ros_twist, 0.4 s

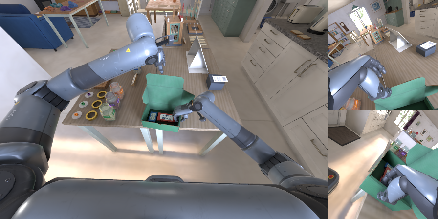R 479 -83 886, 0 0 -100, 14 99 0, 10, tips 17 32 124, 25 60 124, 6 58 125, -13 56 121. L 615 28 1165, 0 -22 -98, -100 0 0, 42, tips 17 -17 123, 26 -76 125, 6 -76 125, -15 -76 121. Base. Head 2 54. Camera 123 2 1482, 59 2 -81, 3 -100 0

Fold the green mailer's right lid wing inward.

right_twist: {linear: {x: 0.000, y: 0.000, z: 0.000}, angular: {x: 0.00, y: 0.00, z: 0.00}}
right_gripper: {position: 0.005}
right_thumb: {thumb_x: 0.000, thumb_y: 0.000, thumb_z: 0.000}
right_index: {index_x: -0.001, index_y: -0.015, index_z: 0.000}
right_middle: {middle_x: 0.000, middle_y: -0.001, middle_z: -0.001}
right_ring: {ring_x: 0.000, ring_y: 0.010, ring_z: 0.001}
left_twist: {linear: {x: 0.000, y: 0.000, z: 0.000}, angular: {x: 0.00, y: 0.00, z: 0.00}}
left_gripper: {position: 0.041}
left_thumb: {thumb_x: 0.000, thumb_y: 0.000, thumb_z: 0.000}
left_index: {index_x: 0.000, index_y: 0.000, index_z: 0.000}
left_middle: {middle_x: 0.000, middle_y: 0.000, middle_z: 0.000}
left_ring: {ring_x: 0.000, ring_y: 0.000, ring_z: 0.000}
cmd_vel: {linear: {x: 0.000, y: 0.000}, angular: {z: 0.000}}
head: {pan: 0.00, tilt: 0.00}
